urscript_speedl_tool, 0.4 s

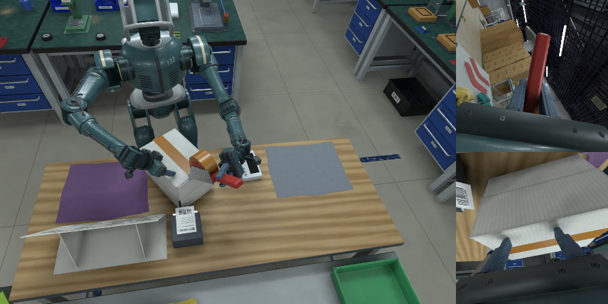R -199 958 662, 41 82 40, -69 0 72, 79. L 21 817 518, -39 -26 -88, -39 -82 42, 22. Base. Camera 1167, 4 79 61, 100 -5 0

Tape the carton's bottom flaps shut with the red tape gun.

speedl(in_tool([0.000, 0.000, 0.000, 0.00, 0.00, 0.00]), a=5) # right
rq_move(70) # right
speedl(in_tool([0.001, -0.004, 0.001, 0.00, 0.00, 0.00]), a=5) # left
rq_move(255) # left
set_base([0.000, 0.000, 0.000])
